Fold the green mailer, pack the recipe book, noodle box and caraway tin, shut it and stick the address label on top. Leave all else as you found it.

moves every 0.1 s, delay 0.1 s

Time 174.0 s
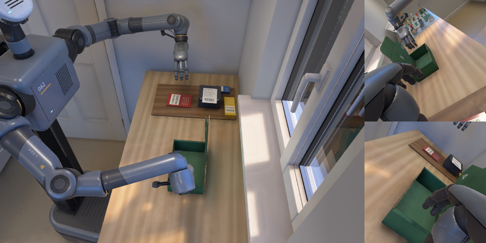C548 R491732382503600503522496598078t517506624i529602624m506600624r483597622e397681344 L488707528502600498508502600096t517525617i530383616m506381617r481381613e408670564

R492465477505529496500r499507499 L499496508t500502499i500499500m500499500
R492465477505529496500 Lt500505497m500499500r500500501
R491465477505528496500m500501500r500501500 Li501495497m500498499r500499500
R492465477505528496500r500498500 Lr500500501
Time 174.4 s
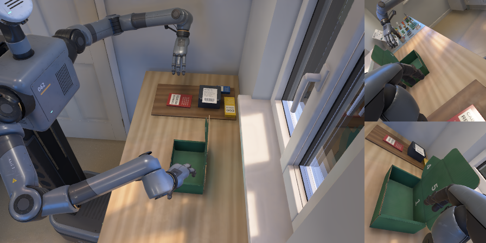C548 R488718373510599507557489582096t517492623i529606623m506606624r482606621e384680334 L488705531501600499515500599096t517523617i530384617m506382617r481381614e409669564

R492466477505529496500m500499500r500496500 Lt500501499i500499499m500499500r500500499
R492466477505529496500i500498501m500498500r500496500
R492465478504528496500i500497501m500496500
R493469481504525497500i500496501m500496500
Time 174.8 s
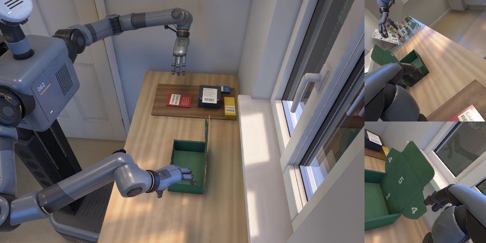C548 R484703363520598508585479549096t517492623i529606623m506606624r482603621e369675326 L488705531501600500515500599096t517524616i530382616m506381617r481381613e409669564

R494478486503518498500i500497501 Lr500500501
R497487491502511499500
R499495496
R500499499500501500500
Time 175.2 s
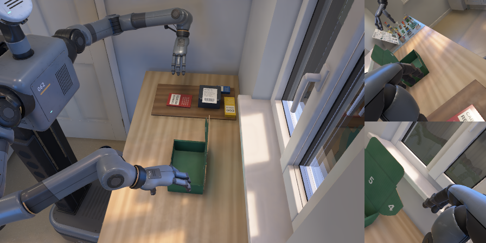C548 R481693357525597506594474523093t517492623i528600625m506602624r482602621e362673324 L488705531501600500515500599096t517524617i530382616m506380617r481381614e409669564

hold
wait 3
R499500500
hold
hold
